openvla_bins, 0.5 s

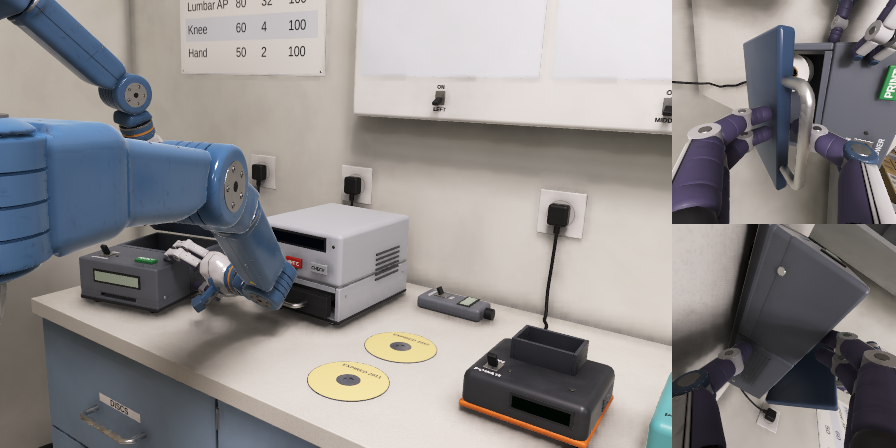R -283 88 1120, -75 -3 66, -43 -74 -52, 68, tips 0 -43 146, 12 42 146, -12 42 147. L -345 -39 1173, 12 83 54, -38 54 -75, 19, tips 0 16 141, 12 -20 144, -12 -20 144. Camera 409, 3 -98 -22

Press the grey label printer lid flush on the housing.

128 128 128 128 128 128 107 128 128 128 128 128 128 128 128 128 118 167 115 120 128 131 86 128 128 128 128 128 128 128 128 128
